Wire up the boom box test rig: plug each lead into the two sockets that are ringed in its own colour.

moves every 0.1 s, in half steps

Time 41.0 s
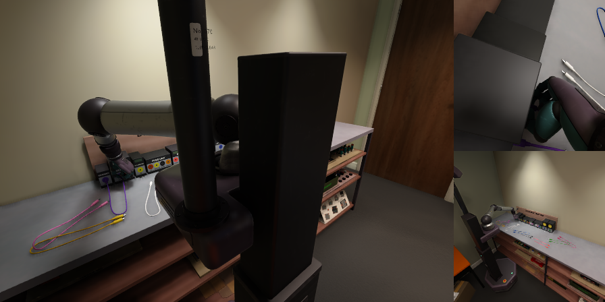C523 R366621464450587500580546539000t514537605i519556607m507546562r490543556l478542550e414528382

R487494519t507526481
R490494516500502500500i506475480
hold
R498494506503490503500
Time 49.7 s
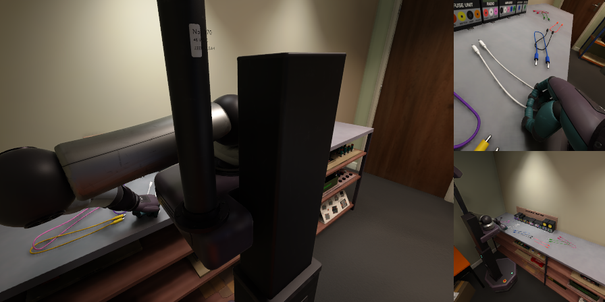C523 R417630408478594526576500565000t518538606i520551608m507544567r490540559l479539554e434534305

Rm500500497r500501498l500501498
R502498501t500509495i501491494m500500497
R502488501t500511494i501490493m500501498l500501499
R502468501r499501499l500501499e506484491
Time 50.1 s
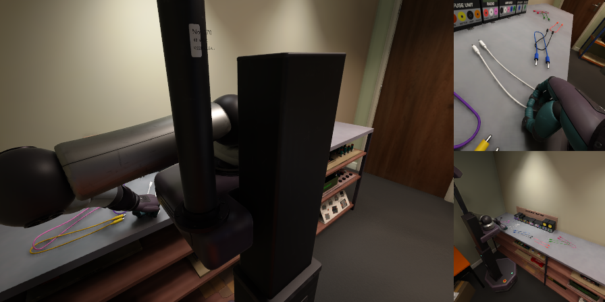C523 R417629408478594526576500565000t518538606i519551608m507544563r491541558l479540552e434533305

R501446502t501509495i502491494m500501499
R500420508t500506497i501494496l500501499
R497398520500502500500t500505498i501495497r500501499
R496378530
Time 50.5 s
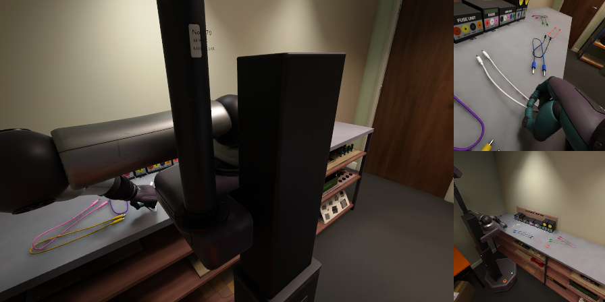C523 R417618409478594526576500565000t518538606i519551608m507545563r490542557l478542551e435526304

R495366540500504500500r500502499
R492360544500504500500i501494496e501422513
R491356547t501507497i502493496e502428515
R492356545502504501500t501508496i502492495e504434518
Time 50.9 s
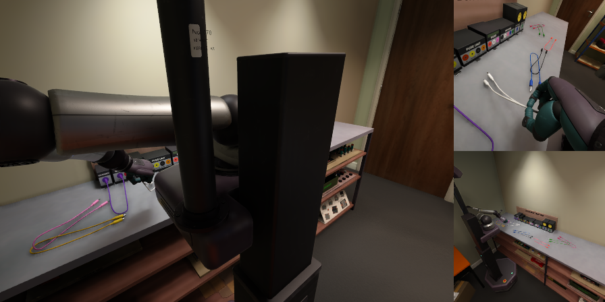C523 R415595416479594526577500564000t518538606i520551608m507545563r490543556l478542550e435512307

R491356547502506501500t500509495i501491494e503434521
R491356547t499510494i499490493e501436525
R491356547500504500500t501511494i502489492e500440529
R491354547500504500500
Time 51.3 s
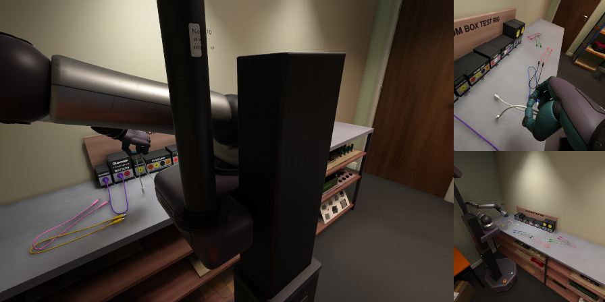C523 R414571424479594527579500562000t518538606i519551608m507545563r490543556l478542550e435500311

R494354546
R501360550502504501500
R518372557502504501500
R543398563
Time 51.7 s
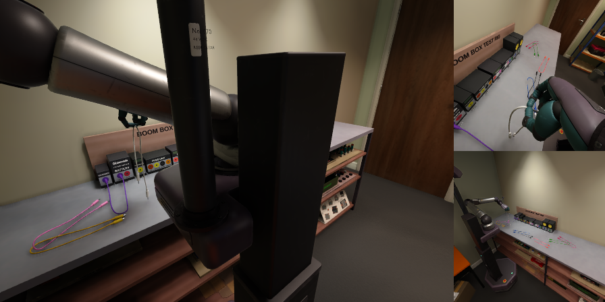C523 R413547432480594527580500560000t518538606i519551608m507545563r490543556l478542550e435490318

R571430569
R591462570
R603484569
R606496568
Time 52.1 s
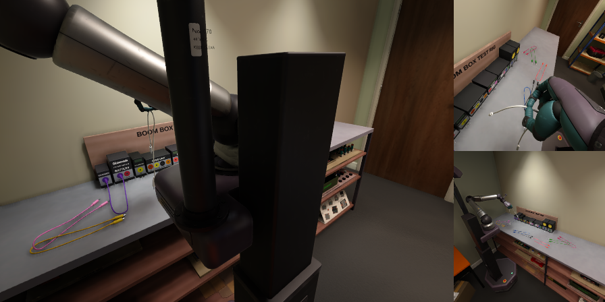C523 R426538444480594528581500559000t518538606i519551608m507545563r490543556l478542550e436482326

R606500566t501508495i502492494
R606500566t501507496i502493495
R606498566500502500500t500506497i501494496
R609500565t500505497
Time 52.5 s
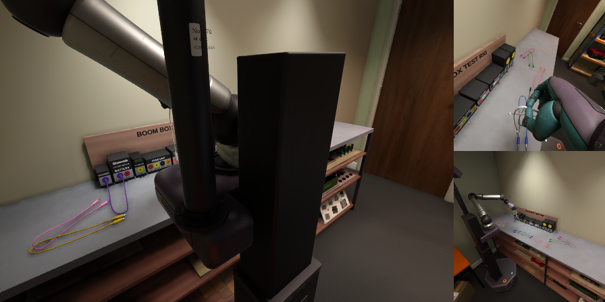C523 R444538456480594528581500559000t518538606i519551608m507545563r490543556l478542550e437474336

R609500565t501506497
R609500565
R606498566i502493495
R606498566t500505497i501494496
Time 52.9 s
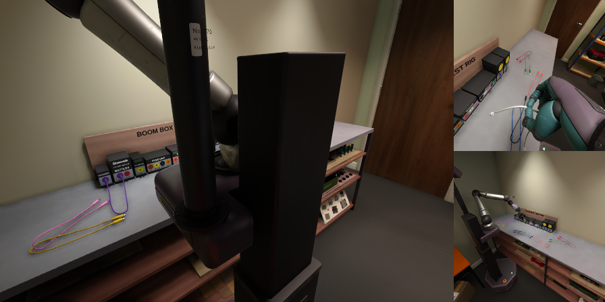C523 R461538467480594527581500559000t518538606i519551608m507545563r490543556l478542550e440466350

R606498566t501507496i502493495
R609498565t501508496i502492495
R609498565t501509495i502491494
R607498564t501510494i502490493
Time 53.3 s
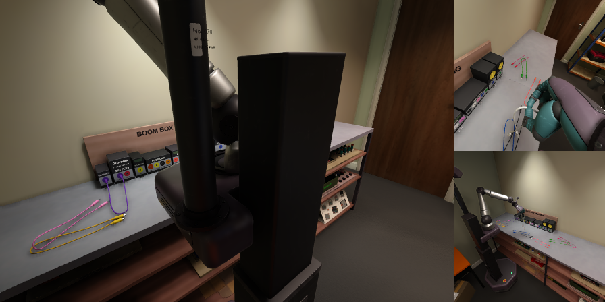C523 R479538478480594527581500559000t518538606i519551608m507545563r490543556l478542550e446459366

R606498566t501511494i502489492
R598498560
R582498549i502489492
R556498532
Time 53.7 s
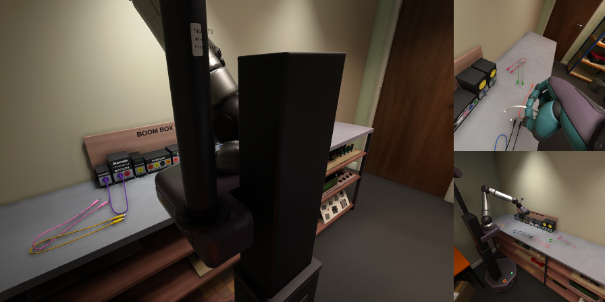C523 R495538489480594527581500559000t518538606i520551608m507545563r490543556l478542550e456455380

R529498514t501510494i502490493
R512498503t500506496i501493495
Rt500505497i501494496
hold
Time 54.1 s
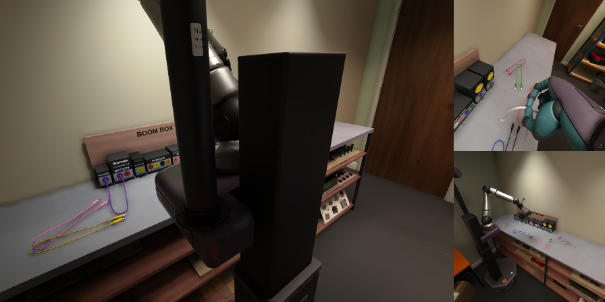C523 R499538491480594528581500559000t519538607i521551608m507545563r490543556l478542550e458454383

hold
hold
hold
hold
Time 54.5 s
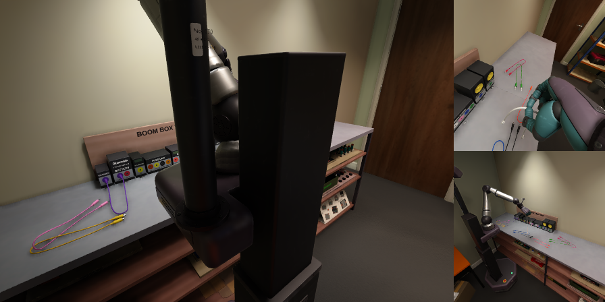C523 R499538490480594528581500559000t518538606i519551608m507545563r490543556l478542550e458454383

hold
B500498500
B500493500
B500484500
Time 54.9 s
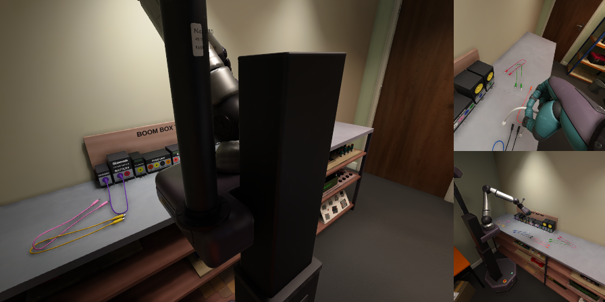C523 R499538491480594528581500559000t518538606i519551608m507545563r490543556l478542550e459454384

B500473500
B500462500
B500454500
B500447500
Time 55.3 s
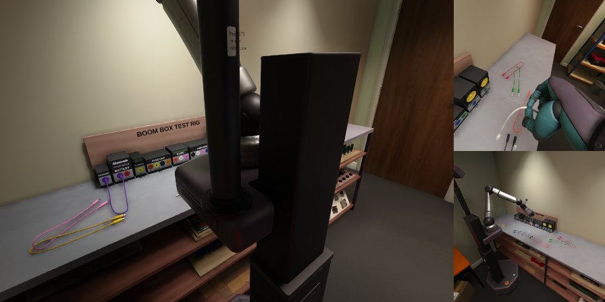C523 R511538499480594528581500559000t518538606i519551608m507545563r490543556l478542550e470454392

B500441500
B500435500
B500431499
R504500499 B500429499
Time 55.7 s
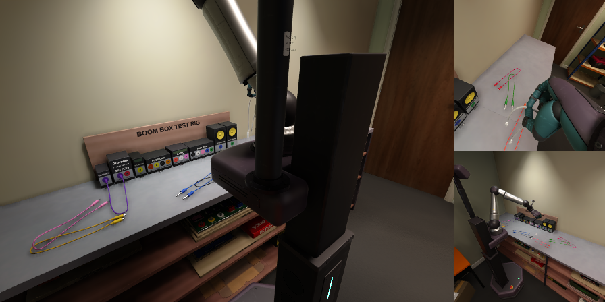C523 R533538515480594528581500559000t518538606i519551608m507545563r490543556l478542550e492454408

B500429500
B500429500
B500431500
B501434500
